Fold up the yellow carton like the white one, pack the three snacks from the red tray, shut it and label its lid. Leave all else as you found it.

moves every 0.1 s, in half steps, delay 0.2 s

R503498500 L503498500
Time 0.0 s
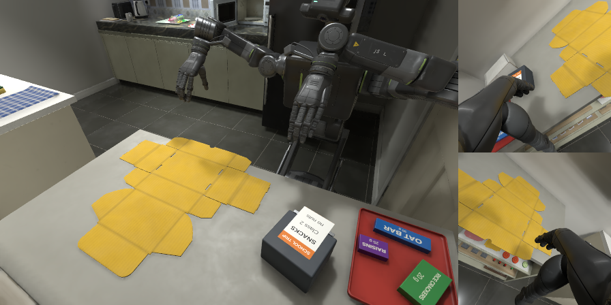C538 R468591458500600500447500415096t515488623i521606624m504606625r487607622l472604602e482556556 L548588390500600500554500584096t515512623i521394624m504394625r487393622l472396602e632557379

hold
R500498503
R497500508500498497500
R494504511497496494500
R491508514497492491500e493538513
R493510515497490491500e493542510
R496514513496486490500e489554505
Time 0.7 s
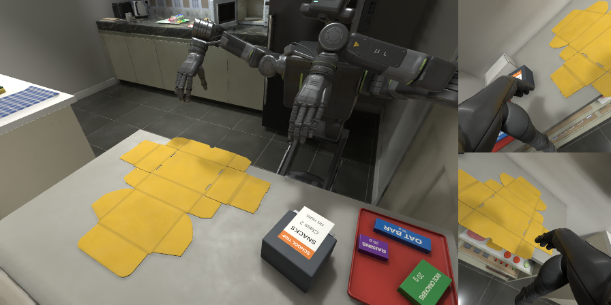C538 R467592460503600499449501414096t515488623i521606624m504606625r487607622l472604602e481560557 L548588390500600500554500584096t515512623i521394624m504394625r487393622l472396602e632557379

R498520507497482489500e483564500
R503522500496476487500e480566488
R510522490495470489500e478572480
R519522479495462489500e474576467
R527522468493456490500e471570453
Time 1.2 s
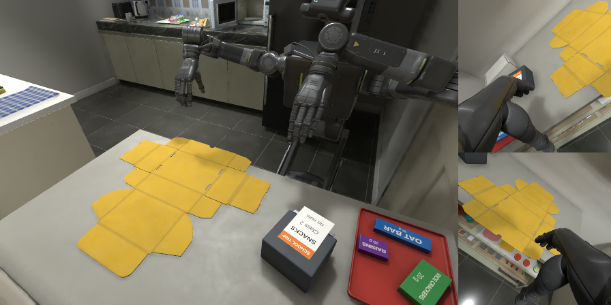C538 R466598461514599497464503407096t515488623i521606624m504606625r487607622l472604602e477575558 L548588390500600500554500584096t515512623i521394624m504394625r487393622l472396602e632557379

R536516460492452491500e473562440
R545510451492446497500e471556427
R552500444490442501500e473538418
R559496443490442504500e476524412
R562488443491442506500e480512411
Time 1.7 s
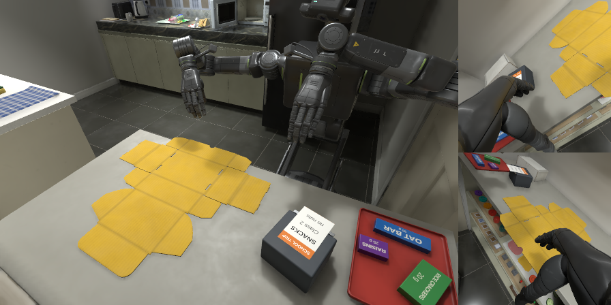C538 R475602451522598499509497400096t515488623i521606624m504606625r487607622l472604602e470593544 L548588390500600500554500584096t515512623i521394624m504394625r487393622l472396602e632557379

R562482446491442508500e484502409
R562478451491444511500e489488411
R560478456491446514500e493480418
R556476463493452515500e497474425
R549478470496460515500e500472436
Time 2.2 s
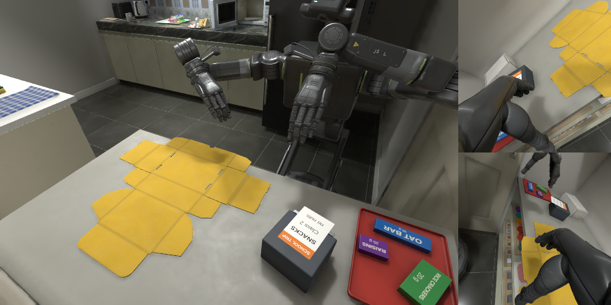C538 R490599436514599501559493419096t515488623i521606624m504606625r487607622l472604602e465595520 L548588390500600500554500584096t515512623i521394624m504394625r487393622l472396602e632557379

R541478477496466513500e502472445
R534482484497472511500e503476458
R527486488497480508500e505482465
R517492492499488504500e503488480
hold
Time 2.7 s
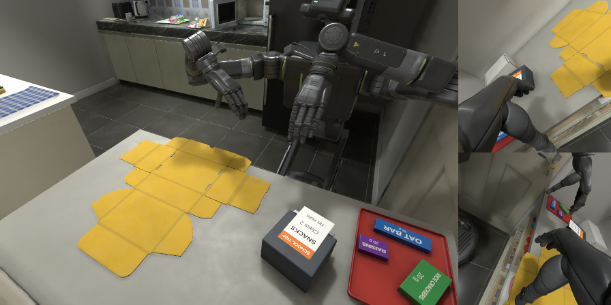C538 R501594429501600500583499444096t515488623i521606624m504606625r487607622l472604602e465588504 L548588390500600500554500584096t515512623i521394624m504394625r487393622l472396602e632557379

R503496500500498500500
hold
hold
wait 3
R506496503
hold
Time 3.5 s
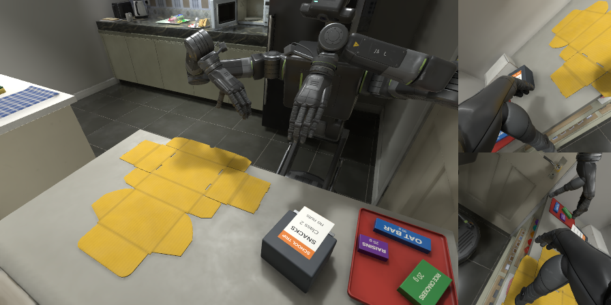C538 R502594428500600500585500447096t515488623i521606624m504606625r487607622l472604602e465586501 L548588390500600500554500584096t515512623i521394624m504394625r487393622l472396602e632557379

hold
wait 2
R501500501
Re501496501 L501500501e501498501
R503500500e503490506 Le504494501
Re504486507 Le504490501
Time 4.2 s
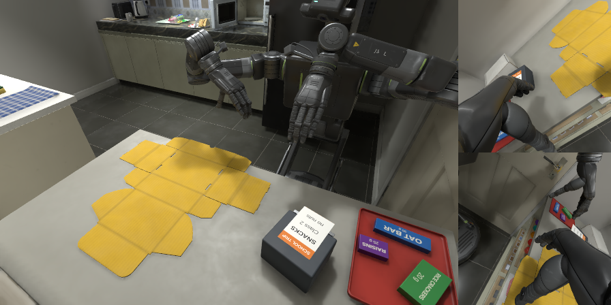C538 R502594429500600500585500447096t515488623i521606624m504606625r487607622l472604602e465586502 L548588390500600500554500584096t515512623i521394624m504394625r487393622l472396602e632557379

Re506486509 L504500501e506490503
Re507484510 Le507486504
Re507480513 Le507484504
Re507476513 L503502500e507482504
Re507476513 Le507480504
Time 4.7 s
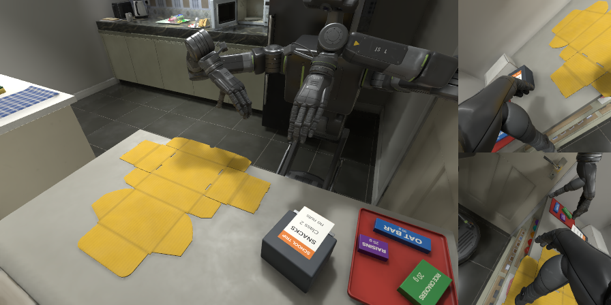C538 R502594429500600500585500447096t515488623i521606624m504606625r487607622l472604602e466583504 L548588390500600500554500584096t515512623i521394624m504394625r487393622l472396602e633554380

Re507476513 Le506478506
Re508476511 Le506480506
Re510474513 Le506478506
Re510470513 Le506476506
Re508468514 Le506474506
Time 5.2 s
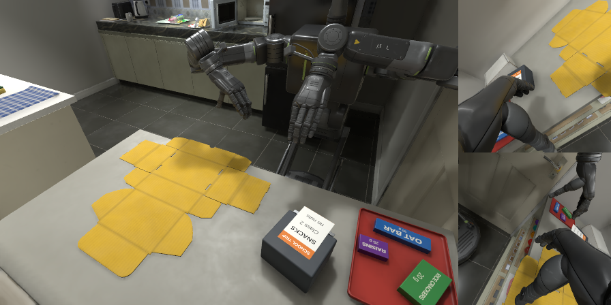C538 R502594429500600500585500447096t515488623i521606624m504606625r487607622l472604602e468576508 L548588390500600500554500584096t515512623i521394624m504394625r487393622l472396602e635549381

Re508468511 Le503474506
Re508470511 Le503476506
Re507470510 Le503476506
Re506472509 Le501476504
Re507474507 L503496500e501480504
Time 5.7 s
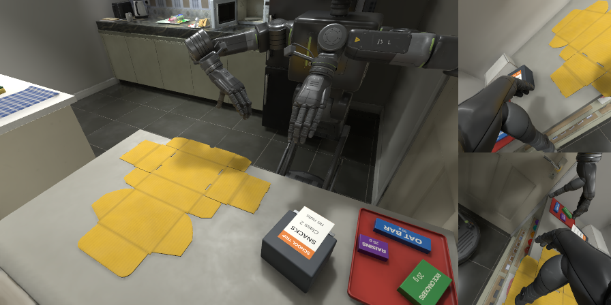C538 R502594429500600500585500447096t515488623i521606624m504606625r487607622l472604602e470568511 L548588390500600500554500584096t515512623i521394624m504394625r487393622l472396602e636542383

R501496501e507474507 Le501478504
Re506474506 Le500478503
Re504478504 Le500484503
Re503484503 L503498503e499488501
Re503486503 Le499488501
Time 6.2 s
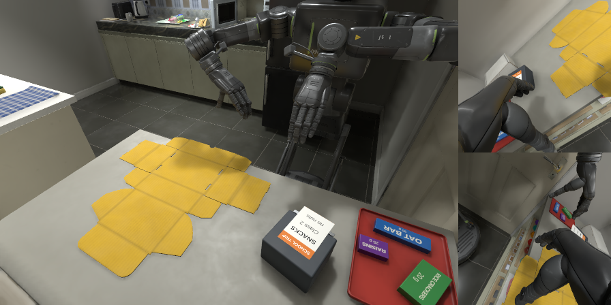C538 R502594429501600500585500447096t515488623i521606624m504606625r487607622l472604602e472561513 L548588390500600500554500584096t515512623i521394624m504394625r487393622l472396602e637535384

hold
Re501492501 Le500494500
hold
R503494500
hold
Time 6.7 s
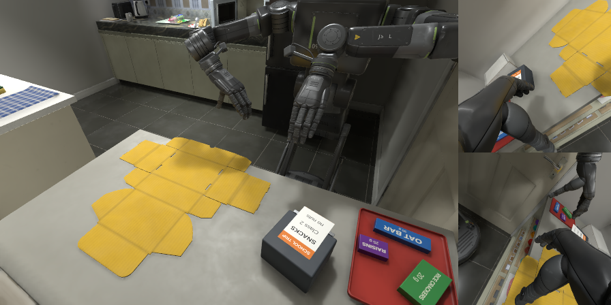C538 R502594429501600500585500447096t515488623i521606624m504606625r487607622l472604602e473558514 L548588390500600500554500584096t515512623i521394624m504394625r487393622l472396602e637533384

hold
hold
B503496501
B508488501
B515479502
B521471503
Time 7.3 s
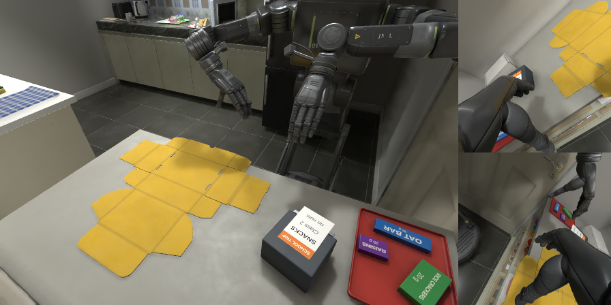C538 R502593428500600500585500447096t515488623i521606624m504606625r487607622l472604602e472557514 L548588390500600500553500585096t515512623i521394624m504394625r487393622l472396602e636533384

B525464505
B529458505
B533453506
B536450506
B538447507
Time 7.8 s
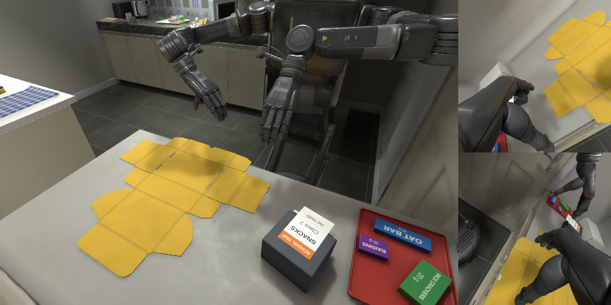C538 R479594426500600500586500448096t515488623i521606624m504606625r487607622l472604602e451557511 L526588388500600500552500585096t515512623i521394624m504394625r487393622l472396602e617533384

B539446507
B539445507
B537448506
B536450506
B533454506
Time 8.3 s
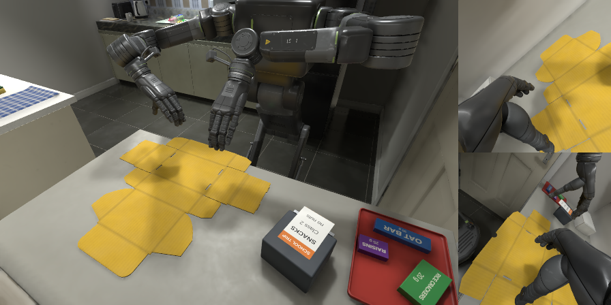C538 R445594420501600500587500451096t515488623i521606624m504606625r487607622l472604602e416557505 L492588383500600500550500587096t515512623i521394624m504394625r487393622l472396602e585533382

B529459505
B524465504
B519472503
B514481503
B508489502
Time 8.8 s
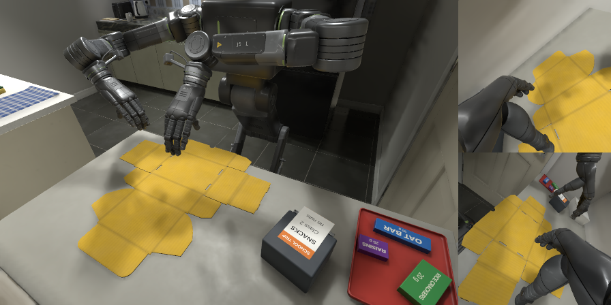C538 R418594415501600500588499452096t515488623i521606624m504606625r487607622l472604602e386557499 L467588380501600500548500588096t515512623i521394624m504394625r487393622l472396602e558533380

hold
hold
hold
hold
hold
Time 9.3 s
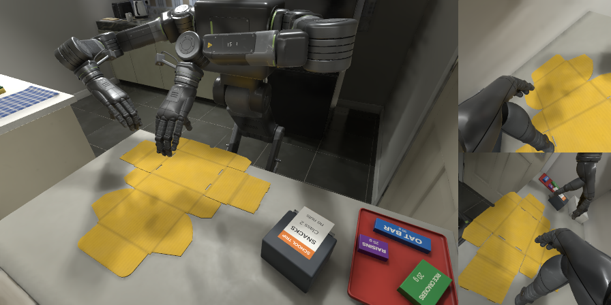C538 R415593414500600500588500453096t515488623i521606624m504606625r487607622l472604602e379557498 L464588379500600500548500588096t515512623i521394624m504394625r487393622l472396602e552533379

hold
hold
hold
hold
hold
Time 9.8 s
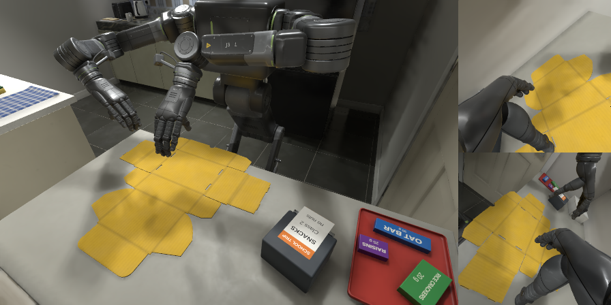C538 R414594414501600500588499453096t515488623i521606624m504606625r487607622l472604602e379557498 L463588379500600500548500588096t515512623i521394624m504394625r487393622l472396602e551533379

hold
E514503
E541507
E575514
E605519
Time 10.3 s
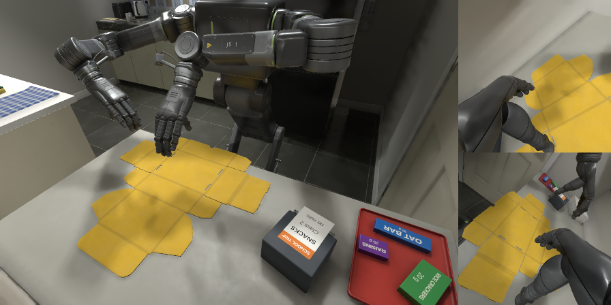C538 R414594414501600500588500453096t515488623i521606624m504606625r487607622l472604602e379557498 L463588379500600500548500588096t515512623i521394624m504394625r487393622l472396602e551533379

E621522
E620522
E601518
E567512
hold
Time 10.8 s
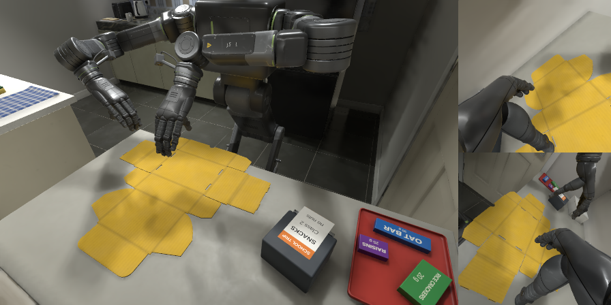C538 R414594414501600500588500453096t515488623i521606624m504606625r487607622l472604602e379557498 L463588379500600500548500588096t515512623i521394624m504394625r487393622l472396602e551533379

hold
hold
hold
hold
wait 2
Le502522498
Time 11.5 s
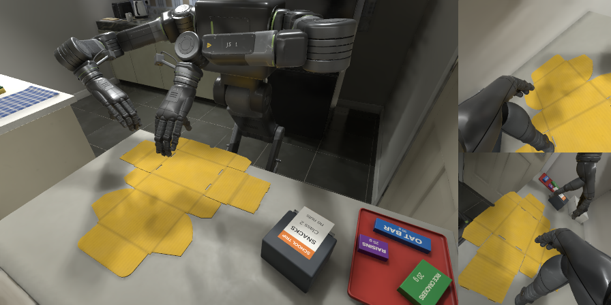C538 R414594414501600500588500453096t515488623i521606624m504606625r487607622l472604602e379557498 L463588379500600500548500588096t515512623i521394624m504394625r487393622l472396602e551533379

L502498502e498558498
Le496580500
Le494584504
Le494582508
Le487582513
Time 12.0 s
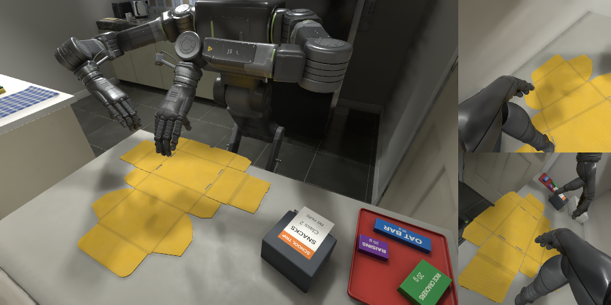C538 R414594414501600500588500453096t515488623i521606624m504606625r487607622l472604602e379557498 L463588379500600500548500588096t515512623i521394624m504394625r487393622l472396602e551543379

Le485580517
Le481576521
Le480574525
Le474572530
Le474564530
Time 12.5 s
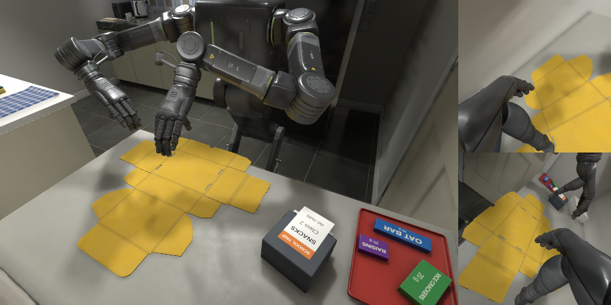C538 R414594414501600500588500453096t515488623i521606624m504606625r487607622l472604602e379557498 L463588379500600500548500588096t515512623i521394624m504394625r487393622l472396602e548564383

hold
L504500500
hold
hold
L502498502
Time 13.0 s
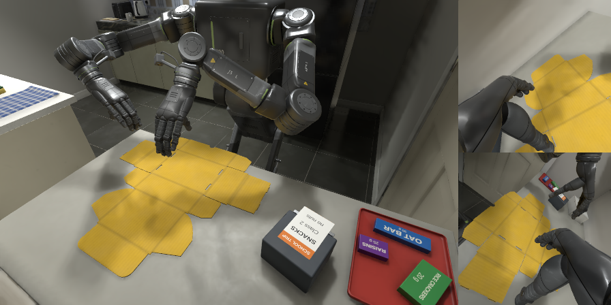C538 R414594414501600500588500453096t515488623i521606624m504606625r487607622l472604602e379557498 L463588379500600500548500588096t515512623i521394624m504394625r487393622l472396602e544576388

hold
Li498500500m500512501r500507501l500501501
Li496500500m500543488r500533498l502518507
Li495500500m501558464r502561474l505549500
Lm502544455r502555453l507562474
Li498500500m502520465r504531452l505543454
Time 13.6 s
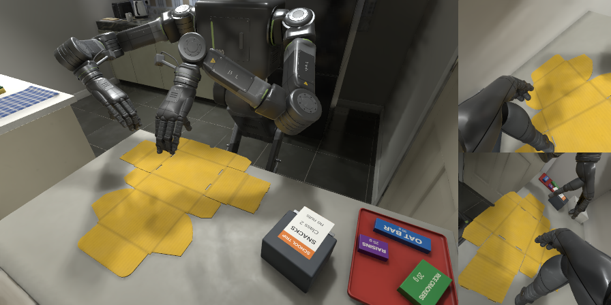C538 R414594414501600500588500453096t515488623i521606624m504606625r487607622l472604602e379557498 L463588379500600500548500588088t515512623i518395624m504424620r487416622l473407607e544576388

Lm501505485r502506472l503515461
Lm500502493r500501491l501500480
Lm500500496r500500495
Rm500499500 Lm500500497r500500496l501500497
Ri498500500m500488501r500494501l500499500 Lr500500498
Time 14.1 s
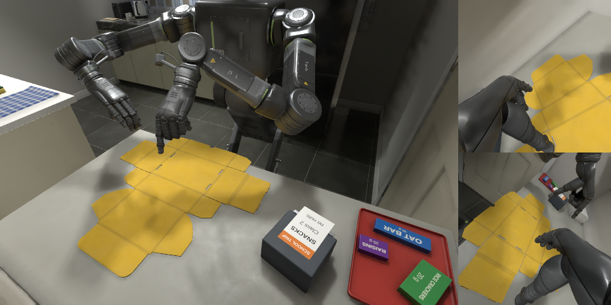C538 R414594414501600500588500453096t515488623i521606624m504606625r487607622l472604602e379557498 L463588379500600500548500588072t515512623i515395624m506457577r490460570l478461562e544576388

Ri496500500m500457488r500467498l502482507 Lr500500499l500500499
Ri495500500m502442464r502438474l505451500
Rm502456455r502445453l507438474
Ri498500500m502480465r503469452l505456455
Rl503484459
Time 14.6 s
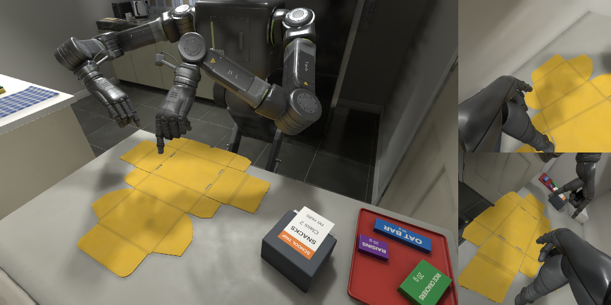C538 R414594414501600500588500453076t515488623i517605624m505553602r487556609l474568608e379557498 L463588379500600500548500588072t515512623i515394624m506456575r490460567l479461560e544576388

Rm500498493r500499491l500499480
Rm500500496r501500497
R502500498t500505501i500495501r500501496l500501497 L504500502500508500500
R502504492t500510501i500490501r500501496 L508506506500522500500
R503508484498500498500t500512501i500489501 L509512511500532500500
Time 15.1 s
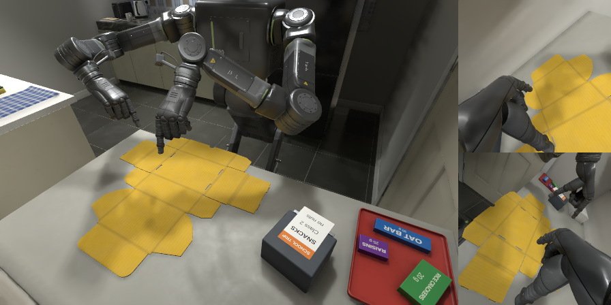C538 R414594414501600500588500453071t515488623i516605624m506543575r490539570l478538561e379557498 L463588379500600500548500588072t515512623i515394624m506456575r490460567l479461560e544576388

R501510478t500511500i499487496l501500500 L511514511500536500500
R502512474498500498500t500511494i500487488 L511514511500536500500
R500514470498500498500t500512487i501486483 L511516511500536500500
R500516468498500498500t500511484i501491487 L509514513502536502500
R500518464498500498500t500505490i500497494 L509514513502538502500
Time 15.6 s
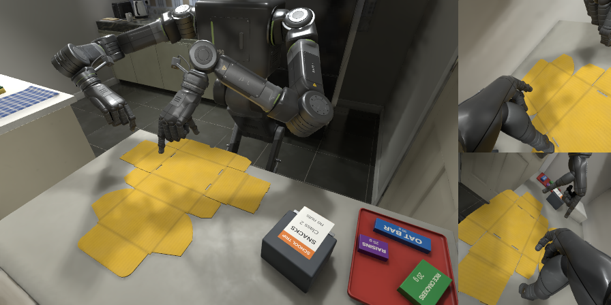C538 R414597409502600499588497453042t515507622i515583617m506544575r490540566l479539559e381559494 L465592381501600500572500569072t515512623i515394624m506456575r490460567l479461560e552578388

R500520462498502496500t500505493i500499498 L511514511500538500500
R500520462498502496500t500504498i500497499m500500499r500500499 L509514511500536500500
R498520464496500498500t500501499i500499500r500499500 L509514513500536502500
R498520464496500498500t500500499r500499500 L509514513500536502500
R500522462496500498500r500500501 L509514513500536500500
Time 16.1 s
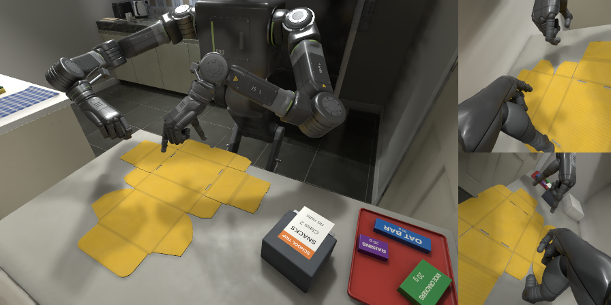C538 R414602399506600498588494452027t516517607i516576607m506544574r490540566l479539559e384562486 L467596384500600500591500541072t515512623i515394624m506456575r490460567l479461560e560579389

R500524464498500498500r500501500 L509514511502536500500
R498528468498500498500 L509514511502536500500
R496530472498502498500 L509514511500536500500
R498534474496502498500 L509514513500536500500
R497536480498500498500 L509514513500536500500
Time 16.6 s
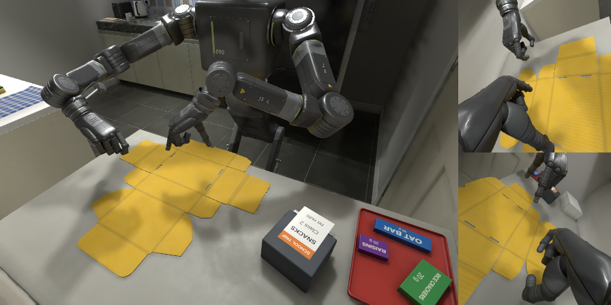C538 R413610389509600496587491453028t516517607i516576608m506544574r490540566l479539560e389566477 L469600387500600500600500509072t515512623i515394624m506456575r490460567l479461560e565580389

R497540486498500498500e515508479 L509514513500538500500
R497540490e515508485 L509518513500538500500
R496538494 L509522513500536500500
R496536500 L509532513500536500500
R498530502 L507546512500534500500
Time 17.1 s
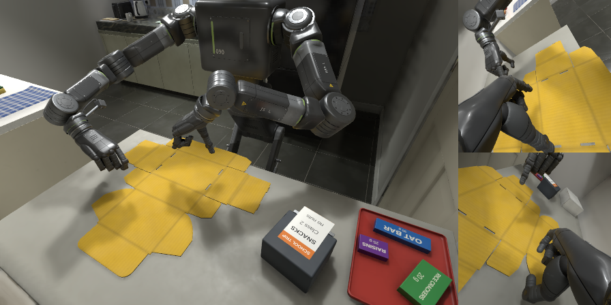C538 R412620384511599494587488452028t516517606i516576608m506544574r490540566l479539560e394569471 L471605390500600500597500474072t515512623i515394624m506456575r490460567l479461560e567580390

R498526504 L505564510500528500500
R498520504 L506570506500518500500
R500516504 L504560504
R500510502 L502542502
hold
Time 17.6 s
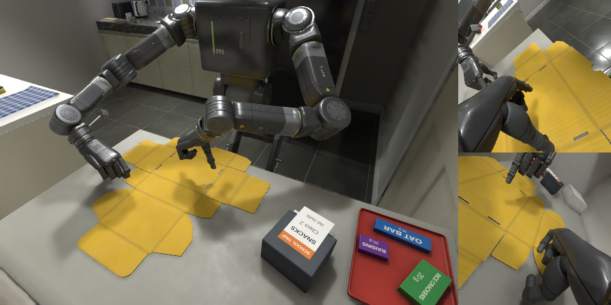C538 R411628384510599494587488452028t516517606i516576608m506544574r490540566l479539560e396572470 L472620392500600500588500452072t515512623i515394624m506456575r490460567l479461560e566584392

hold
hold
R502498502 L502498502
hold
L502498502
L502496502
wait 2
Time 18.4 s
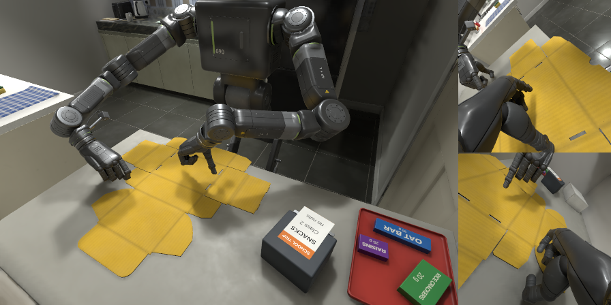C538 R411629384510599494587488452028t516517606i516576608m506544574r490540566l479539560e397573470 L472624392500600500588500452072t515512623i515394624m506456575r490460567l479461560e567586394

hold
L502516506
L502536508
R500496504 L502540508
L500532504
L500522502
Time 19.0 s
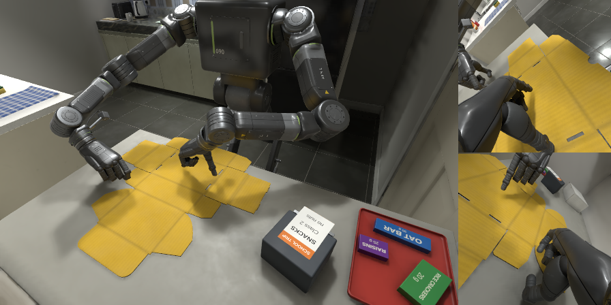C538 R411629384510599494587488452028t516517606i516576608m506544574r490540566l479539560e397573470 L473628393500600500588500452072t515512623i515394624m506456575r490460567l479461560e567588395

R500498504 L502518502
hold
L502518498
R500498500 L497518488t500497501
L491516477
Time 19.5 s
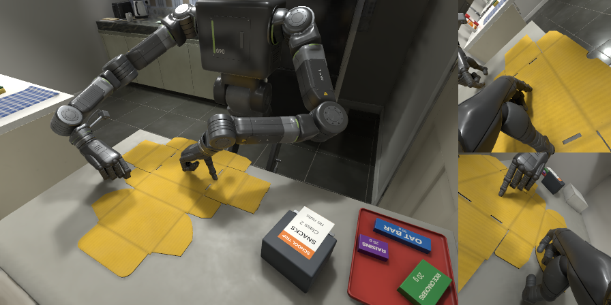C538 R411629385510599494587488452028t516517606i516576608m506544574r490540566l479539560e397573470 L472631393499600500588501452074t515514622i515395624m506456575r490460567l479461560e567589396

R498498502 L486518467t498496501
L482518463i497500500
L482516459t496495501
L484516461t495494501i496502500
R498498500 L486516463t494494502
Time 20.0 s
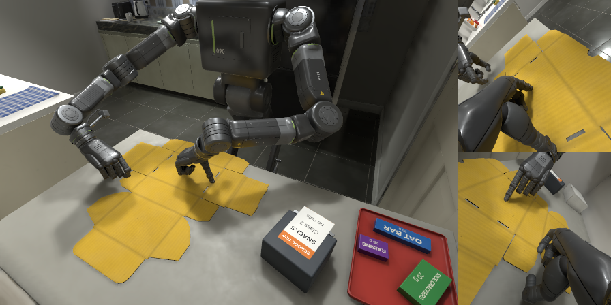C538 R411629386510599494587488452028t516517606i516576608m506544574r490540566l479539560e396573471 L469632388500600500588500452075t518515622i517393623m506456575r490460567l479461560e562589395

L490518465t494494502i497503501
L497522482t493493502i497503501
L506526498
L510526503t494492502
L508526500t495491502
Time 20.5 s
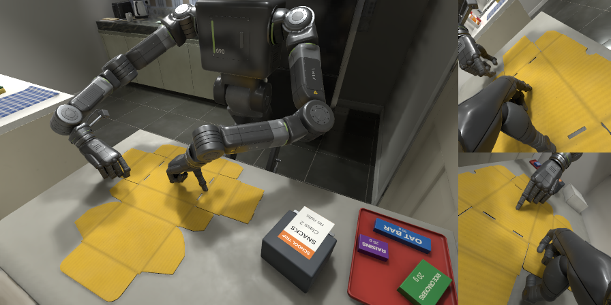C538 R410629386510599494587488452028t516517606i516576608m506544574r490540566l479539560e396573471 L465632381500600500588500452075t517515622i515393623m506456575r490460567l479461560e556587394

Li500504501
Li501504502
Lt497490503
Li502504502
R498500498 Lt497489503i502505502
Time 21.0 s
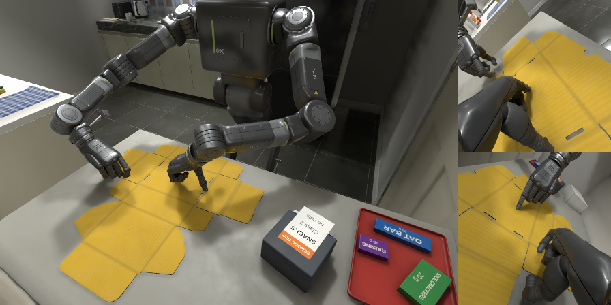C538 R410629386510599494587488452028t516517606i516576608m506544574r490540566l479539560e396573471 L465632382500600499588500452075t514515622i513393623m506456575r490460567l479461560e557587394

R496502496 Lt498489503
Lt498489503i503506502
R500500498 Lt498488503
hold
Li502505502
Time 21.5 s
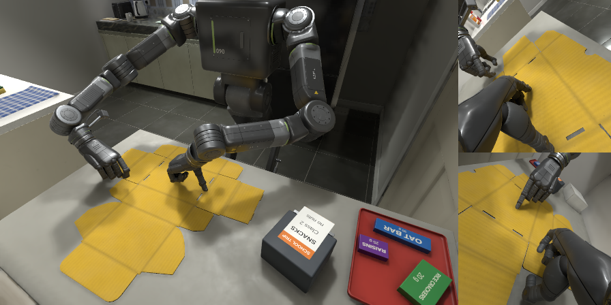C538 R410629385510599494587488452028t516517606i516576608m506544574r490540566l479539560e397573471 L465632381499600499588500453074t515514622i514394623m506456575r490460567l479461560e557587394

R500508494500496500500 Lt497487503
R501524484500490500500
R503532480502490502500
R507532484504494506500 Lt498486504i502506502
R509524491
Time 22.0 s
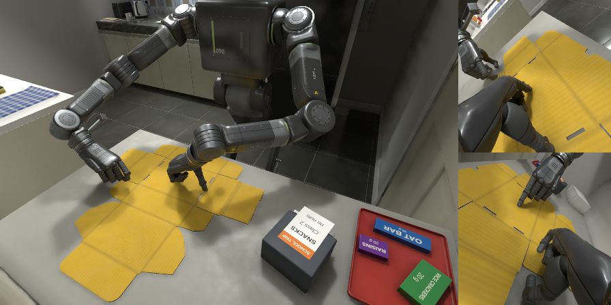C538 R410632384511599495589488456028t516517606i516576608m506544574r490540566l479539560e399573467 L465632381499600499588500453074t515514622i515394623m506456575r490460567l479461560e557587394

R512514493
R514510495
R518510493
R516510493t501500500
Lt498485504
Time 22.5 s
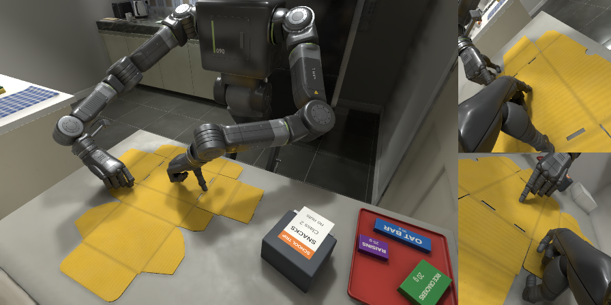C538 R412635382507600496590491457028t516517606i516576608m506544574r490540566l479539560e403573462 L465632381499600499588500453073t515514622i515395624m506456575r490460567l479461560e557587394

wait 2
R508510498 Lt498485504
hold
R508506498t501501500 Lt498484504i502504501
R508502498
R508498498 Li502503501
R508494498498500496500 Lt498484504
R508488498496500492500t501502499
